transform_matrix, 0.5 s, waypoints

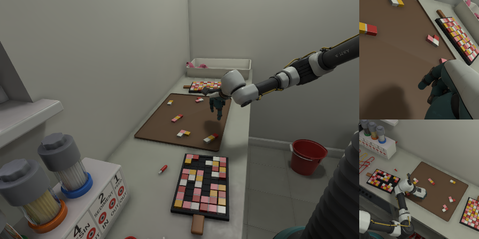R 329 -572 61, 0 -2 -100, -3 -100 2, 38, tips 15 10 124, 15 84 125, 6 43 74, -10 40 66, -21 39 60. Base. Camera 678 130 526, -20 -82 -53, -96 28 -7
matrix: 1.000 -0.029 -0.003 0.329 -0.029 -0.999 -0.019 -0.572 -0.003 0.019 -1.000 0.061; gripper: 0.038; thumb: 0.015 0.010 0.124; index: 0.015 0.084 0.125; middle: 0.006 0.043 0.074; ring: -0.010 0.040 0.066; little: -0.021 0.039 0.060
base: 0.000 0.000 0.000

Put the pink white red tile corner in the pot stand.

matrix: 0.980 -0.201 -0.008 0.314 -0.201 -0.979 -0.020 -0.610 -0.004 0.021 -1.000 0.051; thumb: 0.014 0.010 0.124; index: 0.015 0.083 0.125; middle: 0.006 0.043 0.073; ring: -0.010 0.039 0.066; little: -0.021 0.039 0.059
